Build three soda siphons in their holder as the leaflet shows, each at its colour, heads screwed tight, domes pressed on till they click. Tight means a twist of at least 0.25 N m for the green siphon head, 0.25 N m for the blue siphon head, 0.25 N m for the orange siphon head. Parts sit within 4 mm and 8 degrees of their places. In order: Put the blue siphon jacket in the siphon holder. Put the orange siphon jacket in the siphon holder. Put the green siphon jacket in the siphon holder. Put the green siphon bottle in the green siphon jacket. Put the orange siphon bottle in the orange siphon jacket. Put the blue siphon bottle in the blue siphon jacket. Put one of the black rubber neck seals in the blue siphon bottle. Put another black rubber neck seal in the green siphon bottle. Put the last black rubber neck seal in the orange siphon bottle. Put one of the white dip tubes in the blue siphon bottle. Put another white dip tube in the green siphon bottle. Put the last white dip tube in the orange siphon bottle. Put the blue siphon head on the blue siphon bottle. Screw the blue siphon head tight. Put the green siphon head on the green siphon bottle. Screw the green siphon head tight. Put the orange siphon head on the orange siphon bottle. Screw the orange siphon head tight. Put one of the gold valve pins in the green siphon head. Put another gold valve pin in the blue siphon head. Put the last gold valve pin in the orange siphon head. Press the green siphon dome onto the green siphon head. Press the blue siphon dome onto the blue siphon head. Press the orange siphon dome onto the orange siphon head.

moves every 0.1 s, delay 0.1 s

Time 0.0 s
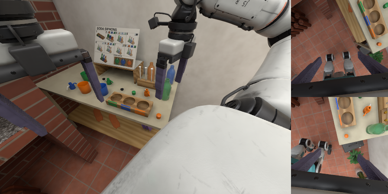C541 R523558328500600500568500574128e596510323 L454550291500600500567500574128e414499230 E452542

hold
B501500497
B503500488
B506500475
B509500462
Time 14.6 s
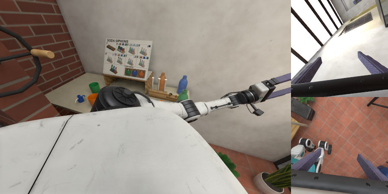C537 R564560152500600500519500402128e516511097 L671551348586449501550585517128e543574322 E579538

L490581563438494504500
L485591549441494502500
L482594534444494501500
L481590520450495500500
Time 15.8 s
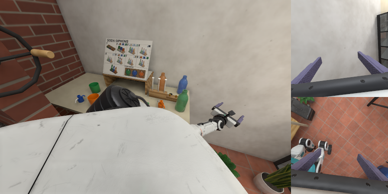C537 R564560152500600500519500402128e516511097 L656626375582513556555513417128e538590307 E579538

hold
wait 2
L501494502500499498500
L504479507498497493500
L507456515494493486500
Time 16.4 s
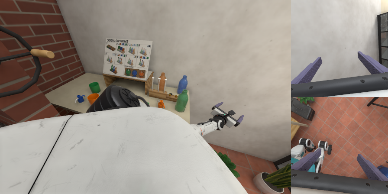C537 R564560152500600500519500402128e516511097 L656625376581512557556512418128e538590307 E579538

L507432524490489477500
L502413531487486470500
L492400538483483463500
L478395543480481457500
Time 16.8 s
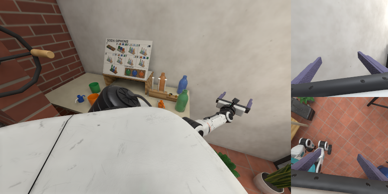C537 R564560152500600500519500402128e516511097 L658591388570493571567473431128e546580306 E579538

L460398548479478455500
L431407561483471457500e520456499
L400422569487464462500e516455507
L383445561487461467500e511457510
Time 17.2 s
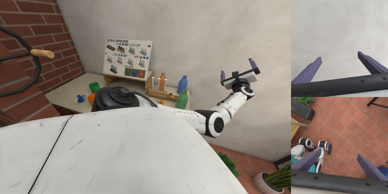C537 R564560152500600500519500402128e516511097 L640552409535482592552422465128e554566305 E579538

L381469544485462469500e509457511
L390490525484464472500e505458510
L404506508484467476500e503460509
L421516496484471479500e500466507
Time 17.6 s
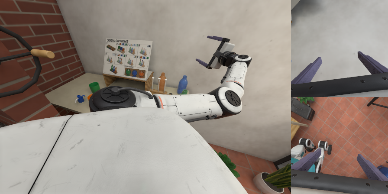C537 R564560152500600500519500402128e516511097 L590537429474502597515401506128e558548308 E579538

L440519488485476483500e498471507
L458517486487482488500e498476507
L473513487490487492500e497484505
L485508492494493495500e499491504
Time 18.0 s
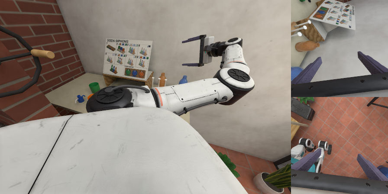C537 R564560152500600500519500402128e516511097 L562545425447533578483406528128e558535310 E579538

L495503497498497498500e499496502
L499500499
hold
hold
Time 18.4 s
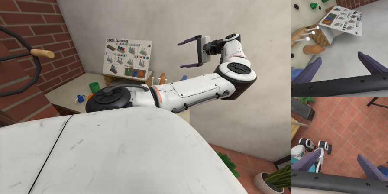C537 R564560152500600500519500402128e516511097 L558546423444540573476408532128e557532311 E579538

L498499501
L488495505499498499500
L469487511498494497500
L446480516497490494500
